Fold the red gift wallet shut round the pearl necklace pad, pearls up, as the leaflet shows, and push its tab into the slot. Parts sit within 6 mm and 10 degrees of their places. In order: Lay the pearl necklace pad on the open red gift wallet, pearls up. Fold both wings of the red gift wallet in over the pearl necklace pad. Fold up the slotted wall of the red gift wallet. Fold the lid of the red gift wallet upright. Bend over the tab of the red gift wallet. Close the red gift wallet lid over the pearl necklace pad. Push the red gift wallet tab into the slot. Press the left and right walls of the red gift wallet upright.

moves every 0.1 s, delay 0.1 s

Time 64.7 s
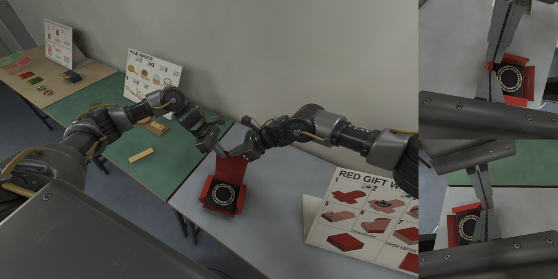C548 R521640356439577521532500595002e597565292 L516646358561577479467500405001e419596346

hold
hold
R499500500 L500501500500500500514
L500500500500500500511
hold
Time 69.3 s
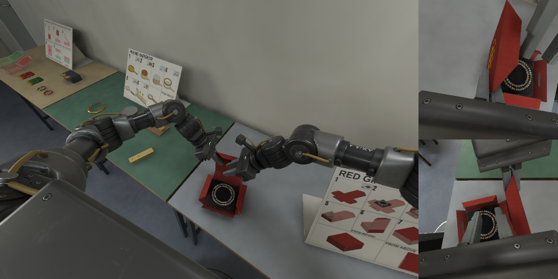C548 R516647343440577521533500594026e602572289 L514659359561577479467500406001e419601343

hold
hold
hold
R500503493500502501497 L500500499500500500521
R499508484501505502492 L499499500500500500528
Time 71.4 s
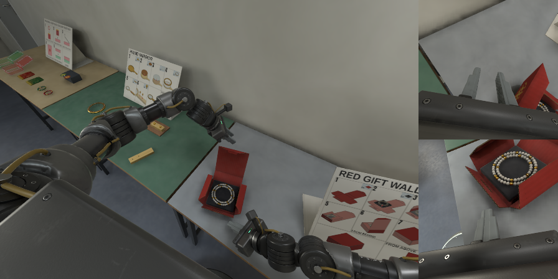C548 R519679305447567552569500572000e616613254 L531650382564577510516500401030e434601347

L515501494
hold
hold
R500500500
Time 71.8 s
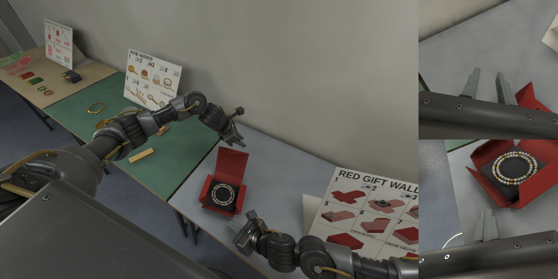C548 R519679305447567552569500572000e617613254 L537650380564577510516500401030e438602347

hold
R501500501 L500499495498500500513
R501500502 L498498487494500500500
R501500504 L495498480489500499529
R501500504 L491500478487500499500
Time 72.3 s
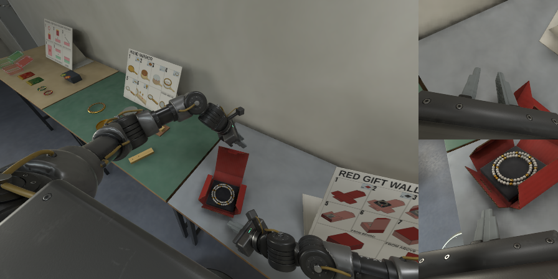C548 R519679306447567552569500572000e617613254 L537650377564577507516495401037e437602347

R501499503 L489502477486501500530
L488507478486501501500
L488512478485501502517
L488517479486501502500
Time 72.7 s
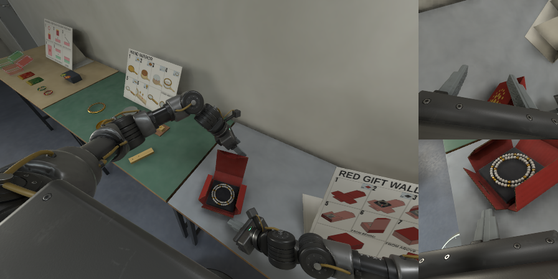C548 R519679307447567552569500572000e617612254 L533651369564577492515478404081e435603346

L489520477488501502507
L489522474491501502500
L488522471495501502500
R500500500 L489521469
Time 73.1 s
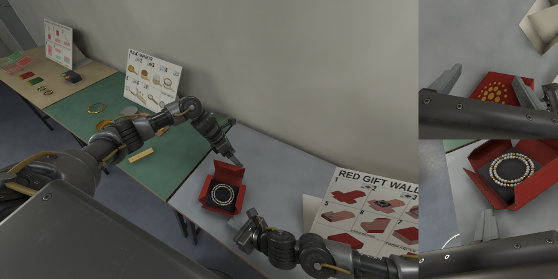C548 R519679307447567551569500572000e617612254 L529659360562576480515464408095e432606343

L489521469
L491520471500500500500
L491518475
L493513477
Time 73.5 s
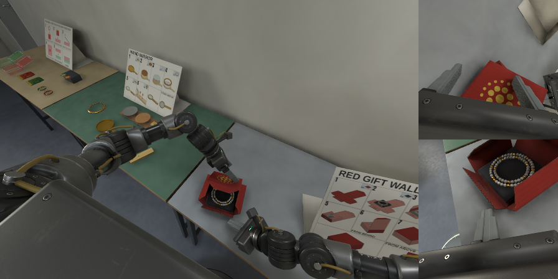C548 R520679307447567552569500572000e617612255 L525667349561577480515463408095e426612337

R501500503 L494508481
R503500507 L495504484
R504500511 L495502487
R504500513 L496501489
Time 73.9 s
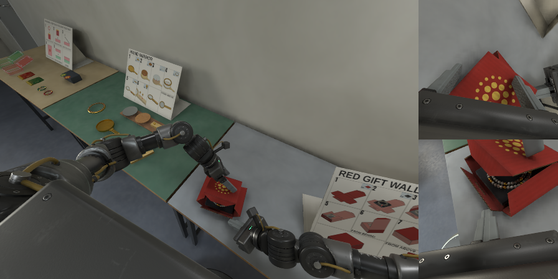C548 R520679308446567551569500572000e617612255 L522669342561577480515463408095e423615334

R504500511 L497502490
R503500509 L498504493
R502500506 L499507496
R501500504 L500509499
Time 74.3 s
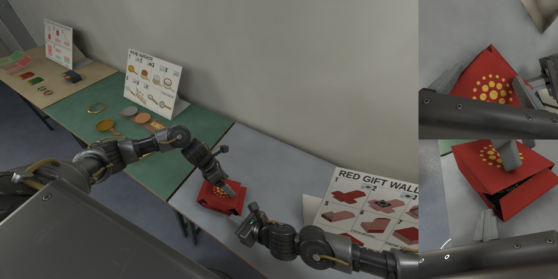C548 R521679312446567551569500572000e617610257 L521670339561577480515464408096e421616333

L501511501
L501512502e505506496
R500500500 L501510503
R499500498 L501507503
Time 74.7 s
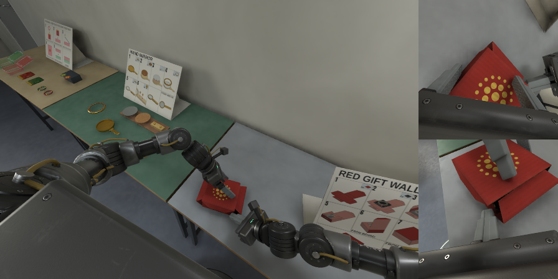C548 R522679313447567551569500572000e616610257 L521674339561577480515463408096e422617332

R499500497e500499502 L501503503
L501501502
hold
hold
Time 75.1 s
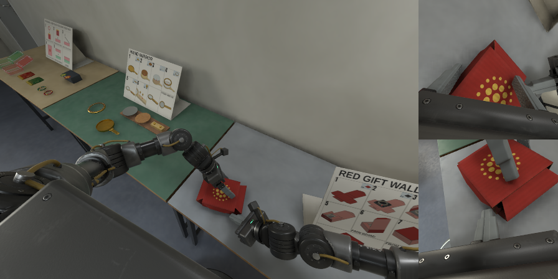C548 R521679312447567552569500572000e617610258 L522675340561577479515463408096e423617332

hold
hold
R497500493
R493500487500502500500
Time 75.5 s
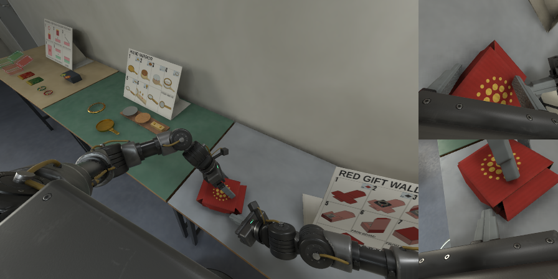C548 R521678311447567552569500572000e617610257 L522675340561577479515463408096e423617332

R485499484500504500500
R478498487500506500500
R471497497500508500500
R469498506500509500500
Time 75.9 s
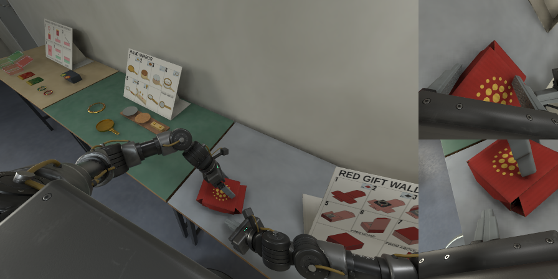C548 R514678307450567555574500567000e611616256 L522675340561577479515463408095e423617332

R475498513500507500500
R484499514500505500500
R495499514
R500500512
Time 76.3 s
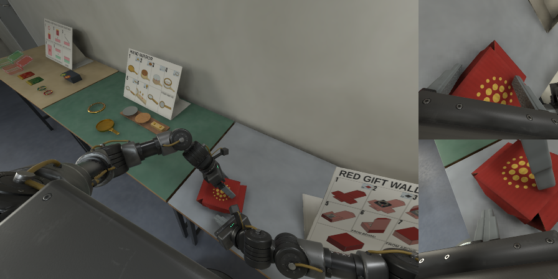C548 R507677312454567559579500561000e604619259 L522675340561576479515463408096e423617332

R503500510
R503500509
R502500507
R502501506 L500501500
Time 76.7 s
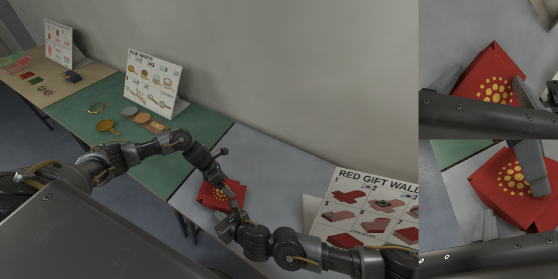C548 R508678315454567558579500562000e603618260 L522675340561576479515463408095e423617332

R502501505 L500502500
R502501504
R502501505 L500503499
R503501507 L500503499
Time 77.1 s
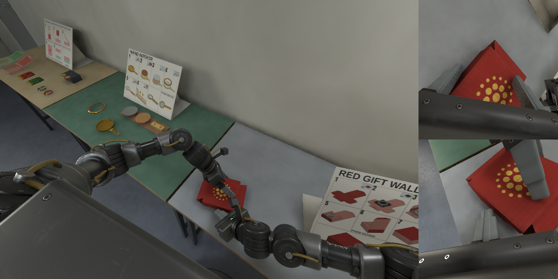C548 R508678316454567558579500562000e604618261 L522675340561576480515463408095e423618332

R503501508
R503500508 L500503499
hold
hold
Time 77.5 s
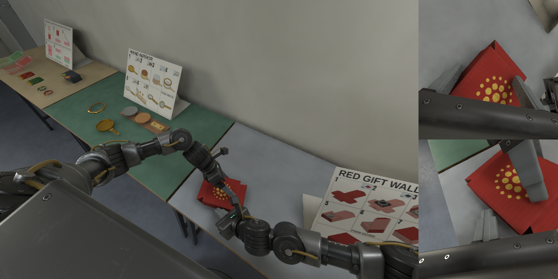C548 R508678318454567558578500562000e603617262 L522675341562576480515464408096e423618332

hold
R501499501
R501498497
R503494490500502500500 L499500498
R508491483500503500500 L498495500
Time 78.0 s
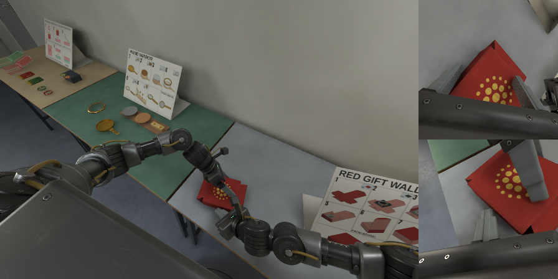C548 R509677316454567558579500561000e604617261 L522675340561576480515463408096e423618332

R519488479500506500500 L494484503
R530488481500509500500 L489473506500499500489
R540488489499512499500 L481470507502498500500
R544491499497513498500e525487489 L475474507505496501465
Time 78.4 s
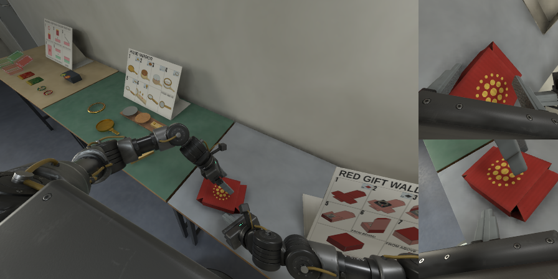C548 R518673310461568562585500553000e612617253 L518667342561577481516464408091e418614334

R546493512494515497500e521481500 L470483507508493501500
R545496520492515497500 L469490507510490500460
R538500523491515499500 L467496505512489500473
R531502521491515503500 L467497505513488500467
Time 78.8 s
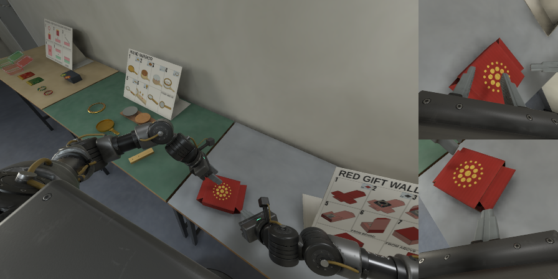C548 R535671315475574562593502536000e619611254 L507662345562578498527476407036e405610330

R519504517491514508500 L468498504512488501500
R510507514492514512500 L471499504509487500487
R503509513492514514500 L476502502504486499500
R501509512493514515500 L481507500499484498500
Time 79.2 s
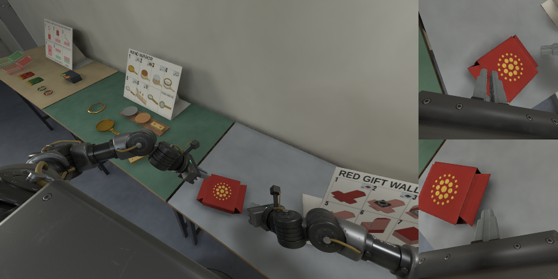C548 R540674321476578558597518517000e618611255 L495662346560578517543487411007e392608322

R501507513493513515500 L486509498494483497500
R502508511494512514500 L489511497492482496500
R502505510495510512500 L490511497491481495500
R501504506496507508500 L490512497491482495493
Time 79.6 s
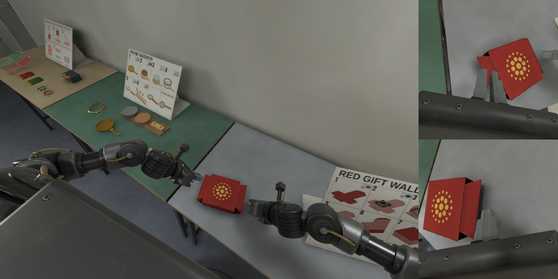C548 R541676326471577556593536499000e617613253 L490666345559577524561477425007e387609316

R500502503498503504500 L490511496490482496500
L490512496490482496500
L492514496491484496500
L494518497493486497500
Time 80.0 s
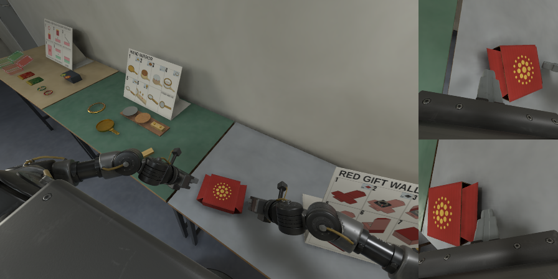C548 R541677327469577556592539496000e617614253 L487671344557577528575464444000e384611310

L498518497496491498500
L501516497498495499500
L502510498
hold
